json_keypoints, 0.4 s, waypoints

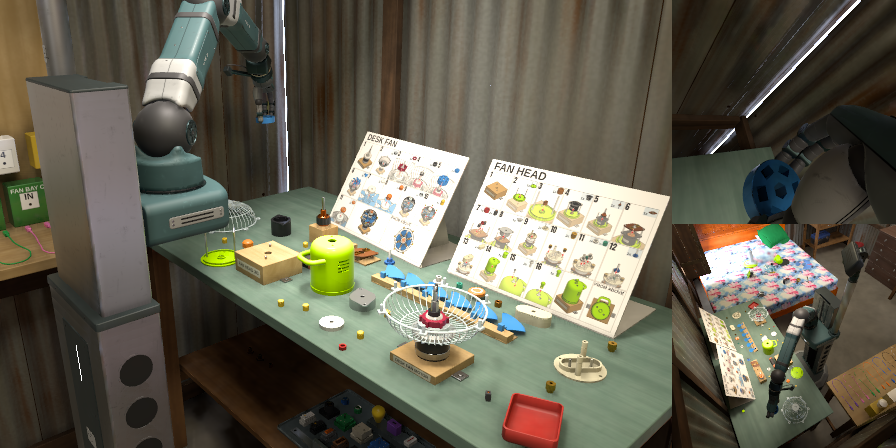R 599 460 306, 0 0 -100, 77 63 0, 51, tips 15 12 124, 21 78 125, 4 79 125. Base. Camera -441 -1083 615, 61 71 -33, 76 -65 0
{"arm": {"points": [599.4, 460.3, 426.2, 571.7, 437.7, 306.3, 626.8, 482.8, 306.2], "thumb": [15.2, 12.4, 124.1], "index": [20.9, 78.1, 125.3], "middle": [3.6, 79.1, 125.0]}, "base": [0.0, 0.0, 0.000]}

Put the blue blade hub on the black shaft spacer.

{"arm": {"points": [597.7, 461.1, 426.3, 575.5, 442.6, 306.4, 619.8, 478.4, 306.2], "thumb": [16.1, 25.8, 123.0], "index": [20.4, 68.6, 124.2], "middle": [3.9, 73.8, 124.0]}, "base": [71.1, -1.5, -0.043]}
